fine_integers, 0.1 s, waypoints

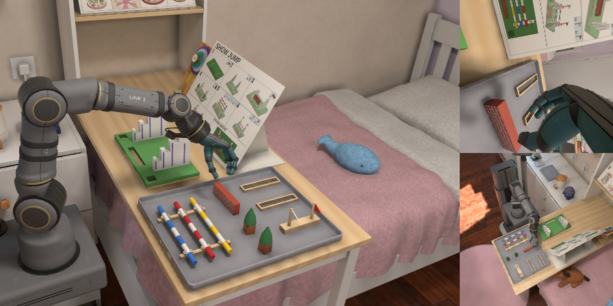R 501 -79 91, 0 -52 -85, 100 8 -5, 32, tips 13 17 104, 20 61 105, 6 62 106. Base. Camera -56 -993 796, 46 73 -52, 87 -49 7
50104,-7901,9064,18281,20091,-5681,3183,1272,1709,10441,2041,6135,10517,589,6170,10554,0,0,0

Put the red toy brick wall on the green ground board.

50287,-8478,8288,18678,19399,-5473,3244,1280,1736,10440,2036,6063,10515,588,6176,10551,5,-8,0
